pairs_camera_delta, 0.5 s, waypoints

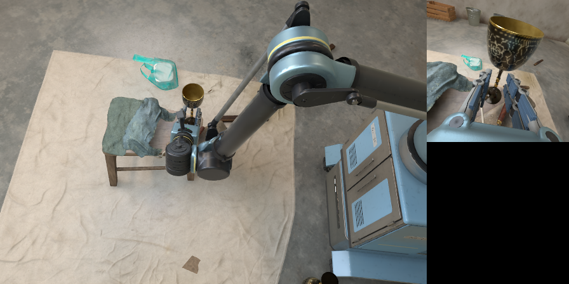R -79 -93 1214, 8 -56 83, 99 16 1, 36. Camera 1436, 8 -46 -88

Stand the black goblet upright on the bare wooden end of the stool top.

position x=-4 y=+31 z=-33 rotation rx=+0.1 ry=+0.0 rz=+0.0
